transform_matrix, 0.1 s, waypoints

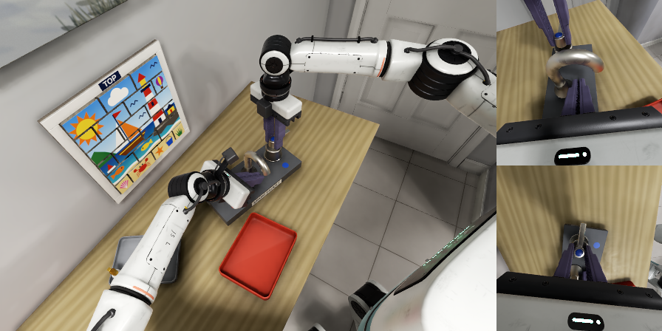R 573 -19 92, 0 0 -100, -99 -14 0, 25. L 522 73 45, 18 -71 -69, -97 -23 -1, 3. Base. Camera 174 281 660, 52 -28 -81, -54 -84 -6
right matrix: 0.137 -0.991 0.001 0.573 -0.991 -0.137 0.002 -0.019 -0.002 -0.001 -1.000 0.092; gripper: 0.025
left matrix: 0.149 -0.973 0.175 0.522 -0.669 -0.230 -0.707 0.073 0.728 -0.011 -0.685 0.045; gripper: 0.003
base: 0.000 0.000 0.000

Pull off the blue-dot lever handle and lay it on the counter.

right matrix: 0.147 -0.989 0.002 0.574 -0.989 -0.147 0.006 -0.018 -0.005 -0.003 -1.000 0.108; gripper: 0.000
left matrix: 0.166 -0.973 0.159 0.520 -0.702 -0.230 -0.674 0.078 0.692 0.000 -0.722 0.019; gripper: 0.007
